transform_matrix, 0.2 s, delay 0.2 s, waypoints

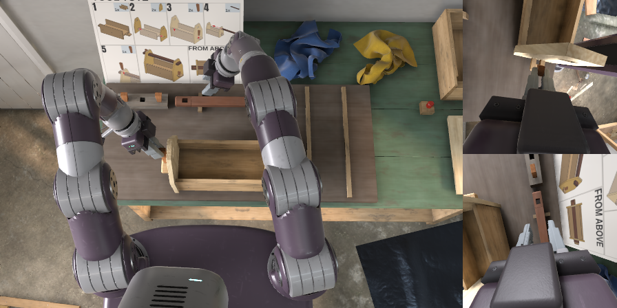R 563 24 956, 0 42 -91, 100 0 0, 34. L 375 155 942, -24 -42 -87, -96 -2 28, 11. Base. Camera -7 -58 2192, 29 1 -96, 1 -100 -1
right matrix: -0.002 1.000 -0.003 0.563 0.907 0.003 0.420 0.024 0.420 -0.002 -0.907 0.956; gripper: 0.034
left matrix: 0.132 -0.961 -0.242 0.375 -0.905 -0.018 -0.424 0.155 0.403 0.276 -0.873 0.942; gripper: 0.011
base: 0.000 0.000 0.000

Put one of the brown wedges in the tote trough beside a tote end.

right matrix: -0.008 1.000 -0.003 0.563 0.907 0.008 0.421 0.024 0.421 0.000 -0.907 0.956
left matrix: 0.111 -0.962 -0.249 0.372 -0.906 0.005 -0.423 0.147 0.408 0.273 -0.871 0.927; gripper: 0.000
